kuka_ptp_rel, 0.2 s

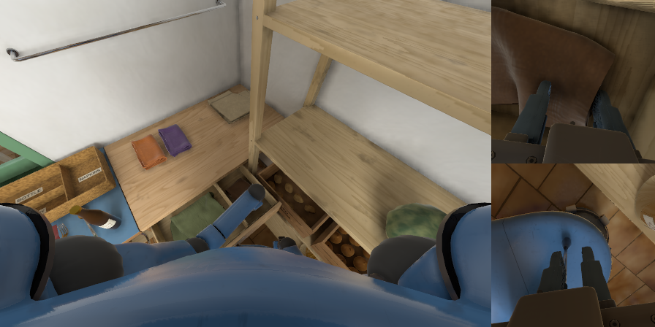R joints -11 -19 63 -2 -38 13, 209 -194 512, 10 0 -100, 0 -100 0, 21. L joints -42 6 79 -8 -84 -10, 396 -28 707, 11 8 -99, -79 -60 -14, 50. Torso joints 681. Base. Head 0 58. Camera 99 0 1592, 53 0 -85, 0 -100 0

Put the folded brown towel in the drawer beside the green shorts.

L: PTP_REL {A1 -0.36, A2 -0.43, A3 3.52, A4 0.02, A5 -3.12, A6 -0.07}
